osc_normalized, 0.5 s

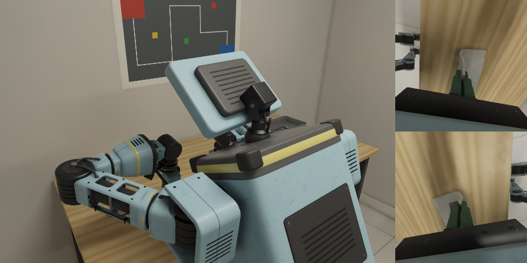R 435 -124 127, 19 0 -98, -98 -1 -19, 6. L 428 129 161, 19 0 -98, 98 0 19, 3. Base. Camera -377 532 779, 76 -52 -39, -57 -82 -2

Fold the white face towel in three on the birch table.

[-0.163, -0.003, -0.152, -0.001, 0.077, 0.000, 0.87, -0.154, -0.001, -0.151, -0.012, 0.081, -0.003, 1.00, 0.000, 0.000, 0.000]
